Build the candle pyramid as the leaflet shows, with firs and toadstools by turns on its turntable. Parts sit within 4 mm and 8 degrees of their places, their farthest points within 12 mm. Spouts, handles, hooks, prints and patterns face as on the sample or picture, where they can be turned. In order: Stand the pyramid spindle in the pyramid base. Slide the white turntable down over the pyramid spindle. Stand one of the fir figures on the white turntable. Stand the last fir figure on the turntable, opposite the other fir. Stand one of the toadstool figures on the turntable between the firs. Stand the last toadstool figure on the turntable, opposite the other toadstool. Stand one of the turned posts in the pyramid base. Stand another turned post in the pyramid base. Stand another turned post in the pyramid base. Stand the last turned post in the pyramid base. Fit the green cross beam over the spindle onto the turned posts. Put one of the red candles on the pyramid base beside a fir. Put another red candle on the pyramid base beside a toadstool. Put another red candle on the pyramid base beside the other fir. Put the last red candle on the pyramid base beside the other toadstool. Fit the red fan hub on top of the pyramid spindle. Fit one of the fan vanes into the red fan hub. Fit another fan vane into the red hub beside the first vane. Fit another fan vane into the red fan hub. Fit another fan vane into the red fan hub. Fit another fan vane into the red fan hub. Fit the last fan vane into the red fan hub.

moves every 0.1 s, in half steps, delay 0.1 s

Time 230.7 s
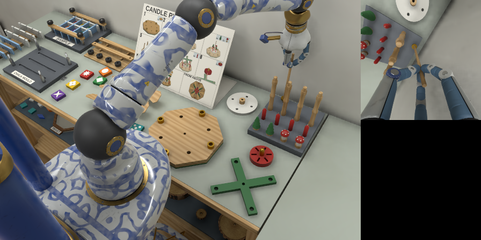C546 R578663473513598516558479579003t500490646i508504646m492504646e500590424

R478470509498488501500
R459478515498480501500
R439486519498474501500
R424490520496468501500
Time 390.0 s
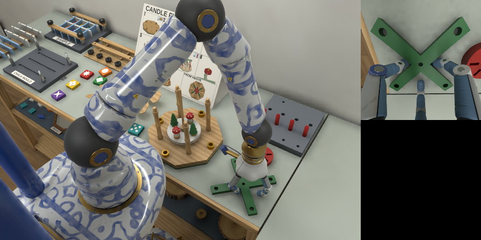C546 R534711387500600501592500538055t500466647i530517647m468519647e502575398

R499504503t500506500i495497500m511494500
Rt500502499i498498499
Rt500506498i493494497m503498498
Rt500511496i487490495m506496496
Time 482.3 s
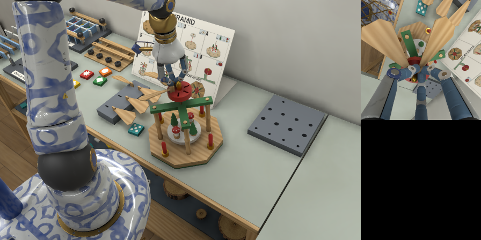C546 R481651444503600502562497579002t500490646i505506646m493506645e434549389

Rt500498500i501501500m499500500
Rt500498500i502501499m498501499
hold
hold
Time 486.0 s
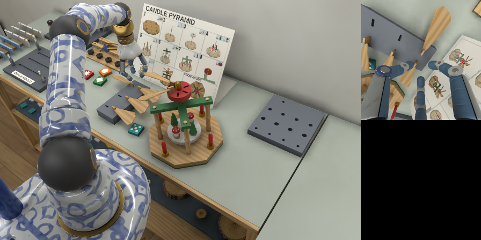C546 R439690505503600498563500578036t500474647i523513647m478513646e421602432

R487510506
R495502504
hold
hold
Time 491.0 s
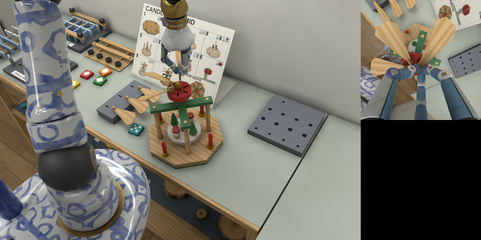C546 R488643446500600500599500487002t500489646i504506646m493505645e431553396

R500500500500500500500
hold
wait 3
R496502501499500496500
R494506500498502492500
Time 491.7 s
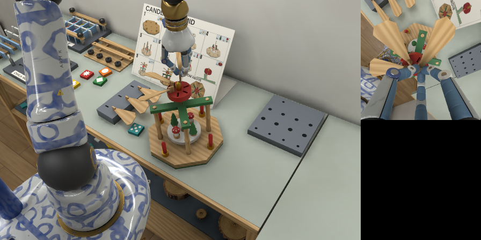C546 R488644446500600500599500487002t500489646i504506646m493505645e431553396

R492510501498502492500
R494512500498502492500
R496514501
R498516501
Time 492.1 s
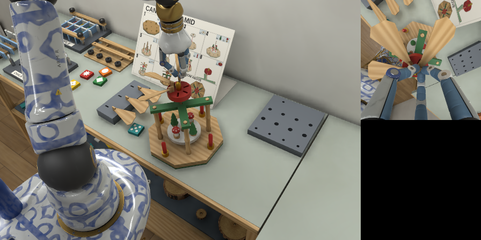C546 R487646446505600498599494486002t500489646i504506646m493505645e428553397

R502518499
R502520499
R500520500
R500520500
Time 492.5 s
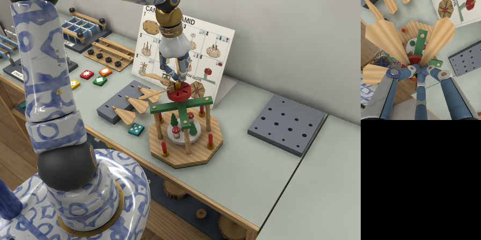C546 R487650446506600498599494485002t500489646i504506646m493505645e428554398

R499516498
hold
R500504500498500501500i487489490
R501502502497498503500
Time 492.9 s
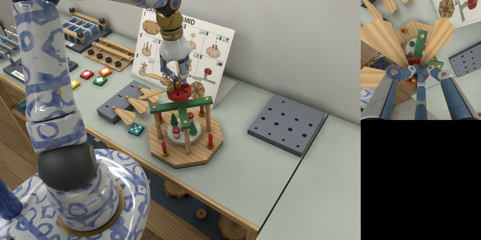C546 R487652446506600498599494485002t500489646i504506646m493505645e428555399

R501500502496496506500
hold
R500498500499498503500
hold
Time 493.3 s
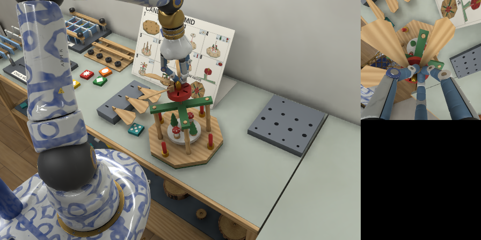C546 R487651446504600496599496487002t500489646i504506646m493505645e429556400

hold
R500500500
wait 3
Rt500506497i493494495m507495496
Rt500499500i499500500m501500500
Ri501500500m499500500
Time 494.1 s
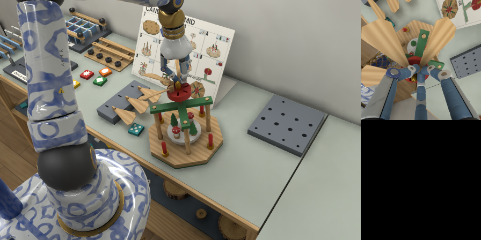C546 R487651446503600495599496488002t500489646i504506646m493505646e429556400

Rt500499500i501501500m499501500
Rt500498499i502501499m498501499
hold
Rt500499500
hold
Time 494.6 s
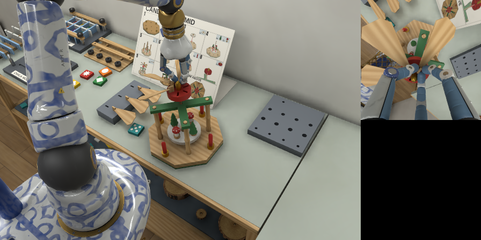C546 R487651446503600495599497488008t500486646i507507646m491507645e429556400

Rt500501500
hold
R500494500t500501500i503501500
R500486500
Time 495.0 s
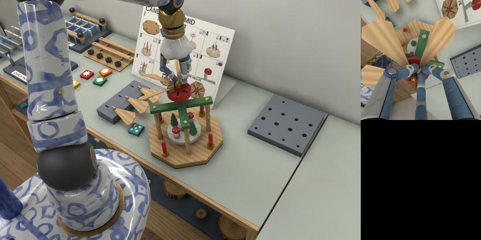C546 R487651446503600495599497488008t500486646i507508646m490507645e429556400

R500478500
R502476499i502500501m499500501
R502482499t500499500i502499501m498500501
R500492500i502499501m498500501
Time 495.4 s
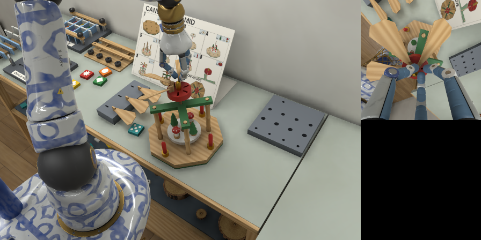C546 R487647446503600496599496488010t500487646i510508646m490507646e429555399

hold
hold
hold
R499488503t500494500i506503500m494503500
R496476506t500488500i511506500m489506500
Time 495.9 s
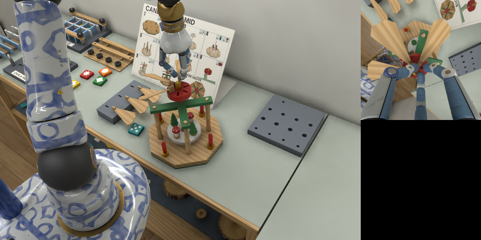C546 R487646446503600495599496488012t500486646i512507647m488507646e429554398

R485474518i510505500
R472478532
R457494549501502502500
R445512564503502503500e476524531
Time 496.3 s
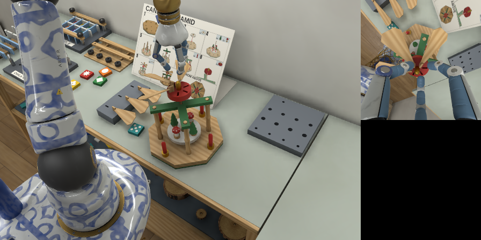C546 R484641450503600496599496488034t500474646i522513647m479512646e428554398

R441526571
R437532573503500501500
R437534573503502503500
R437536573
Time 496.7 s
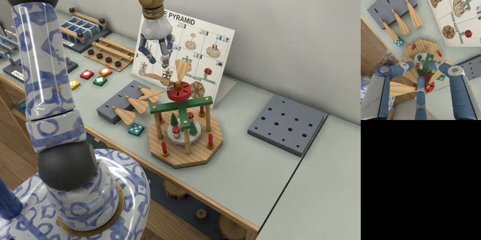C546 R473645463502600496599498487036t500474646i523513647m478513646e423560406

R439542570505502503500
R440548570
R444554566505500503500
R446562561
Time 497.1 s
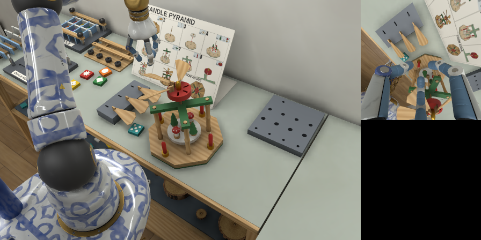C546 R458655481500600498599499485036t500474646i523513647m478513646e419570414

R453570555503502503500
R459578549e491562537
R469588539505502503500e490560533
R476592529
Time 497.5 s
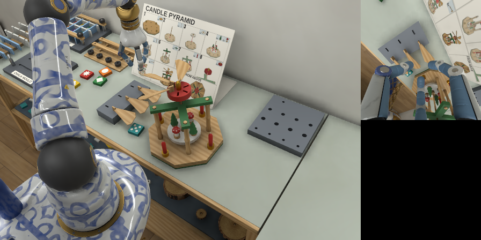C546 R448667492499600499599501485036t500474646i523513647m478513646e417583423

R485586518505500503500
R493576511
R497554505503502501500
R499534503
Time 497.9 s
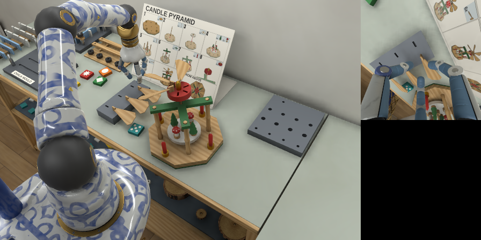C546 R443688498497600501599503484036t500474646i523513647m478513646e417594428

R500516500
hold
hold
hold
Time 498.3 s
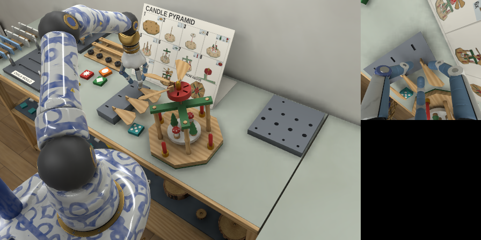C546 R443693499497600502599503484036t500474646i523513647m478513646e417596429

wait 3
R500508500502500499500t500504500i495498500m503498500
R500516500
R500522500502498499500t500504501i495497500m503498501
R500526500t500504501i496497500m504498501
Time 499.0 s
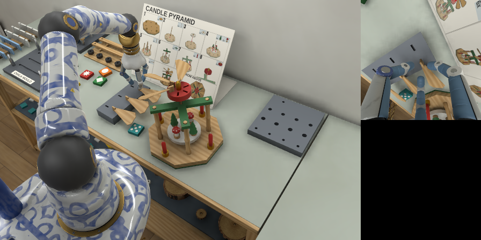C546 R443694499497600503599503484033t500476646i521512647m479512646e417597429

R502522499t500504500i496497500m504498500
R502516499t500506500i495497500m505497500
R499510498t500506500i495497500m505497500
Rt500505500i495497500m505497500
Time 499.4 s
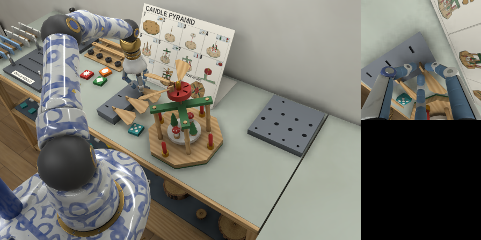C546 R443700499498600503599503485020t500482647i515509647m484509647e417599430

Rt500506500i495497500m505498500
Rt500506500i499500500m506497500
Rt500506499m506497499
Rt500500499m507497499
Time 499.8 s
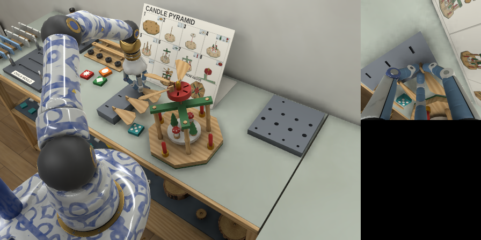C546 R443700499498600503599503485010t500489647i512506648m488506648e417599430

Ri499500499m506497499
Rt500500499i497499499
Rt500506498i491495496m507497496
Rt500511495i485492491m512495491
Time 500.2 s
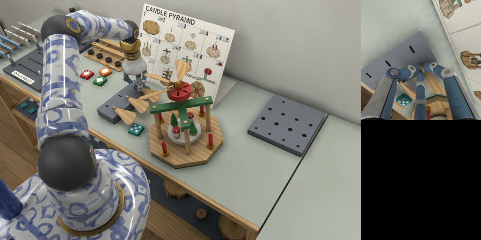C546 R443700499498600503599503485007t500489646i513507648m492503647e417599430

R500498500t500513493i481490488m516492488
R500486500t500508496i487493492m511495493
R502472499
R502458499500496500500
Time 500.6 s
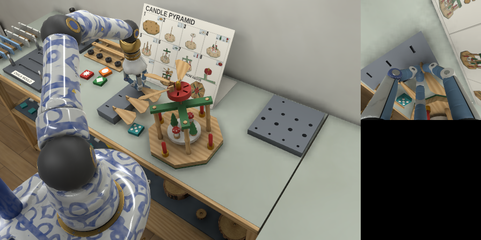C546 R443699499498600504599503485002t500493645i511506646m493502646e417599430

R500442500499490498500
R502420499499482498500e494460481
R505404496499476498500
R508396491499474498500t500508496i487493493m511495493
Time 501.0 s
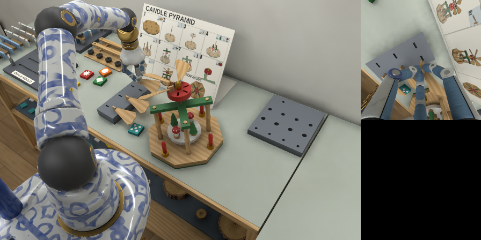C546 R443686498498600504600502492002t500492645i511506646m493502646e417591427

R512394486499472498500t500510495i485492491m513495491
R519396479498472501500t500511494i484491490m515494490
R523398474498472501500i483490490m515493490
R531404465497472499500
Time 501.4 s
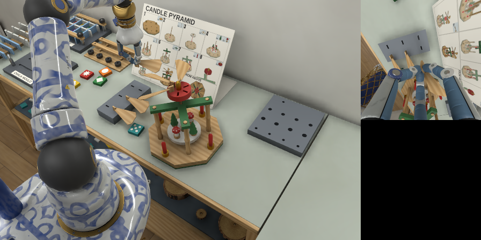C546 R446664495498600503599501513002t500493645i511506646m493502646e419579421

R538412456499472498500
R548424447499474498500e514450458
R556434438497474499500
R562452432497472499500
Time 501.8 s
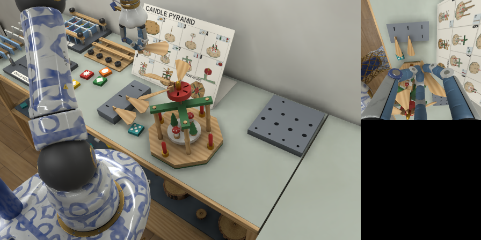C546 R454645486499600503594500533002t500493645i511506646m493502646e422566411

R568466424497472499500
R571480420497472499500
R571488420497472499500
R573494420497474499500
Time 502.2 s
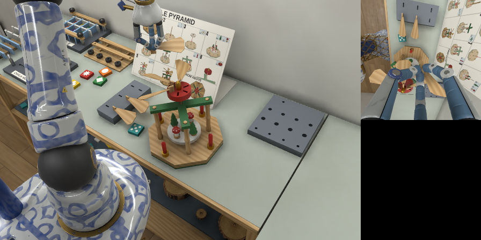C546 R468637469499600502585500552002t500493645i511506646m493502646e428556401

R573494420497474499500
R571498420497474499500
R567506426497474499500e521484472
R553520441499478498500e515492487
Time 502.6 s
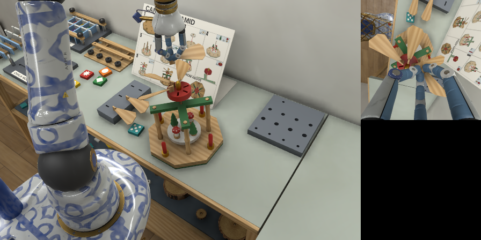C546 R482636454499600501575500566002t500493645i511506646m493502646e435550391

R538532456499482498500
R521536474497486499500
R509530489497490499500
R502518499
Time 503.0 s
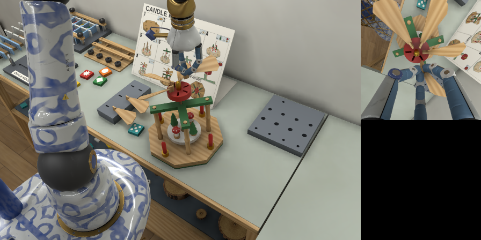C546 R492642442499600501562500578002t500493645i511506646m493502646e438549390

hold
hold
hold
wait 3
R498502501496498499500
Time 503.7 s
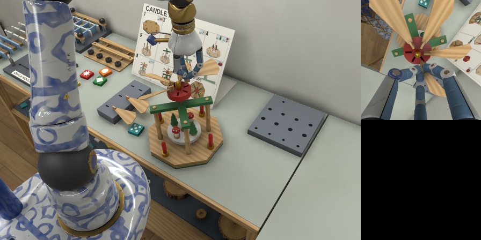C546 R493644442500600500561500579002t500493645i511506646m493502646e438550391

R496504501491498499500
R493508504487496498500
R493510504487496498500
R495512504491498499500
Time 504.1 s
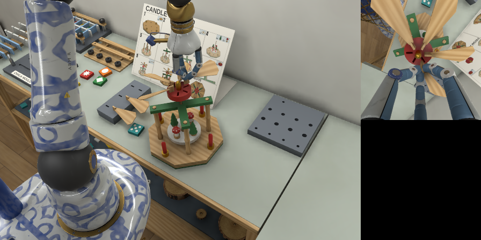C546 R492645442501600494560504580002t500493645i511506646m493502646e438552394

R498516501
R501520497
R501522497
R500522500
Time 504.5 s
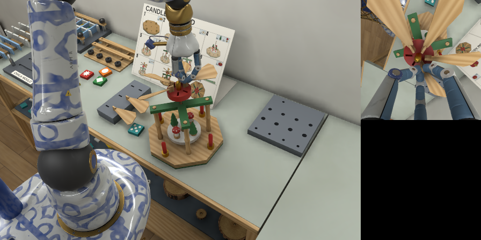C546 R491649442502600490559507581002t500493645i511506646m493502646e437553397

R500522500
R500516500
R499508498501500502500
R499504498501500504500
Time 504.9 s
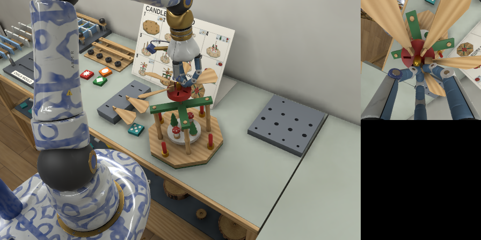C546 R492652442502600490559507581002t500493645i510506646m493502645e438554398

R501502497503500503500
R501500497506500504500
R501498496506500504500
hold
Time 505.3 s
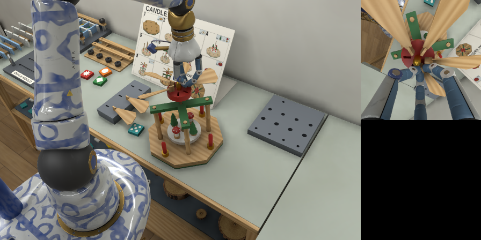C546 R492652442499600493558506581002t500493645i510506646m493502645e439554397

R500498500t500507497i488493493m511496494
hold
hold
Ri488492493
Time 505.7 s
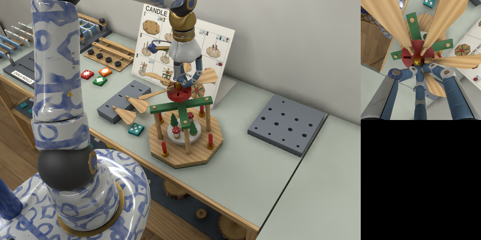C546 R492651441498600494558506581002t500493646i511507647m493502646e439553396

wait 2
Rt500504498i494496497m506498497
Rt500501500i499500500m501500500
Rt500499500i501500500m499500500
Rt500498500i501500500m498501500
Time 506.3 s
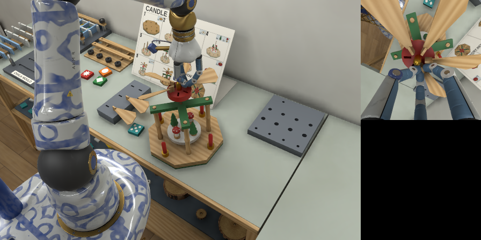C546 R492651441498600494558506581003t500492646i511507647m493502646e439553396

Rt500498499i501501499m498501499
Rt500497499i502501499m498501499
Rt500497500m498501500
Rt500498500
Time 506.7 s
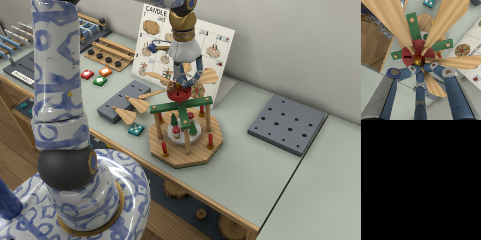C546 R492651441498600494558506581008t500490645i513508647m491504646e439553396

Rt500498501i499500500m498502501
Ri498499501m498502501
R500494500m498502501
R500486500i499499500
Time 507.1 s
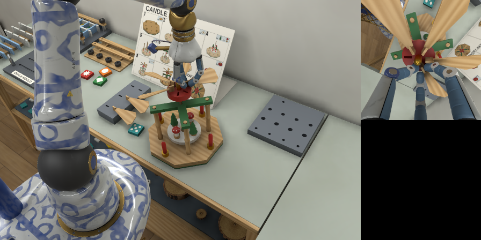C546 R492651441498600494558506581012t500487646i514508647m489505646e439553396

R500478500t500499500
R500476500m500501500
R500482500
hold
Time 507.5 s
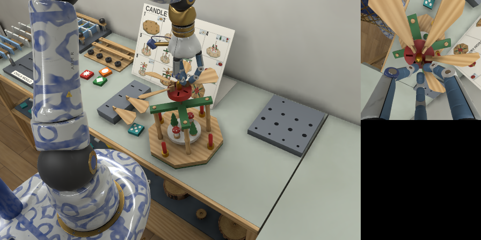C546 R492648442498600494558506581012t500486646i512507647m488506647e439552394

R500498500
hold
hold
R498486501500504500500t500494500i505503500m495503500
R491474505500510500500t500489500i510506500m490506500
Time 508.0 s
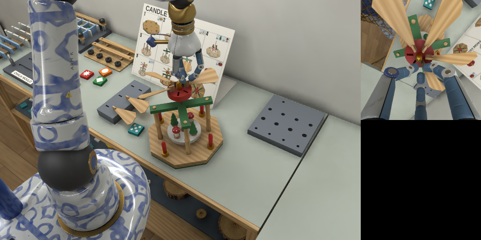C546 R492646442498600494558506581012t500486646i512507647m488507647e439552394

R474470519502514499500t500489500
R456472533502518499500
R435486546502524499500m497502500
R420504557502530499500e461510517
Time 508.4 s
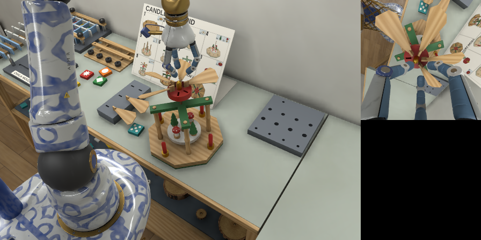C546 R486640445498600495566505575034t500474646i521513647m479512647e436551392

R413516562502532499500e458516526
R411520562502532499500
R413522562502532499500
R413526562502532499500
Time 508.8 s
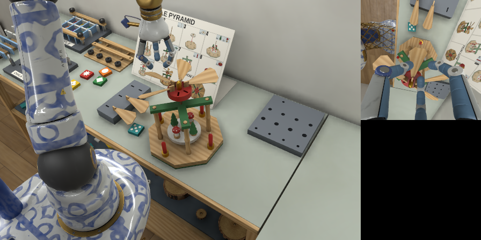C546 R468643459498600497582503557036t500474646i522513647m478513647e428553397

R415534561503532501500
R418542558503532501500
R424556552503532501500
R431568547504532501500e458546539
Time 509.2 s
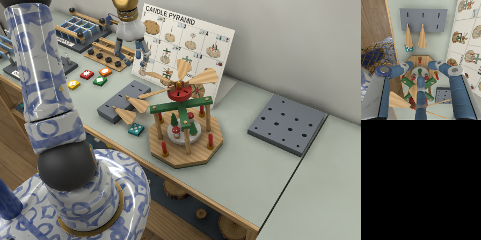C546 R450650472498600498593503536036t500474646i522513647m478513647e419560404

R442580542504532501500
R452590534503532501500
R464600526503534501500
R474604519504532501500
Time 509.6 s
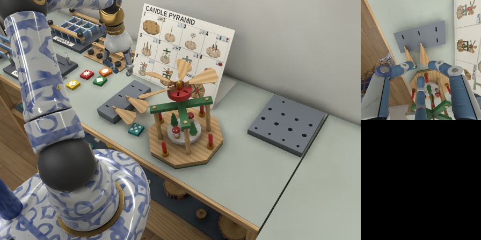C546 R436667482497600500599503512036t500474646i522513647m478513647e411571413

R485596511504530501500
R493584504503526501500
R498564501502518499500
R500540500502512499500
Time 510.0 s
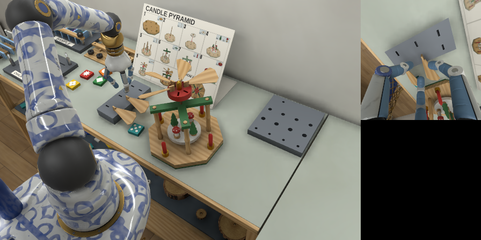C546 R432688485497600501599503490036t500474646i522513647m477513647e408582420

R502518499
hold
hold
hold
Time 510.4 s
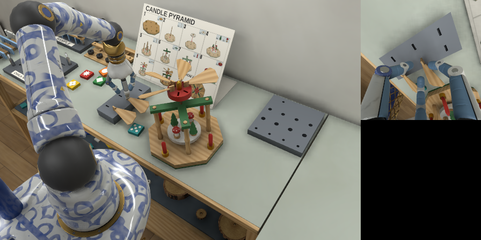C546 R432693485497600502599503485036t500474646i522513647m477513647e408585422

R500500500
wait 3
R500506500t500504500i496497500m504497500
R503514501
R503522501502502499500t500504500i495497500m505497500
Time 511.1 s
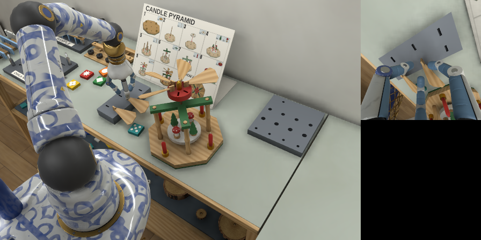C546 R432694485497600502599503485032t500476646i521512647m479512647e408586422

R500526500t500504500i495497500m505498500
R499524498t500504500i495497500m505498500
R500518500t500504501i495497500m505497500
Rt500504501i495497500m505497500
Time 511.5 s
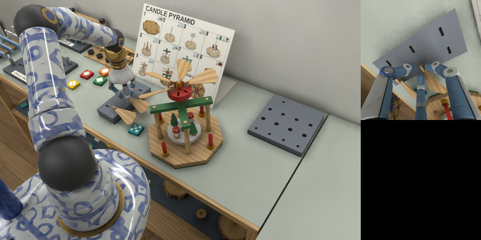C546 R432700485498600503599503484020t500481646i515508647m485509647e408588423

R500502500t500505500i495497500m505497500
Rt500506500i495497500m505497500
Rt500506499i499500499m506497499
R500500500t500506500m506497499
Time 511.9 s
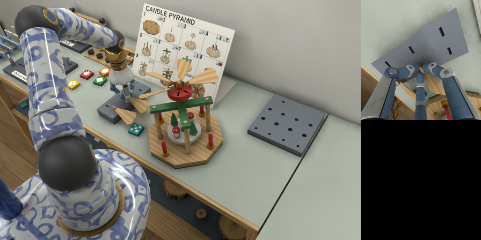C546 R432700485498600503599503484010t500487647i511506648m488505648e408589424

Rt500500499m507497499
Rt500501499i498499499m504499499
Rt500505497i491496496m507498496
Rt500510495i485492492m513495491
Rt500513493i482490489m517492488
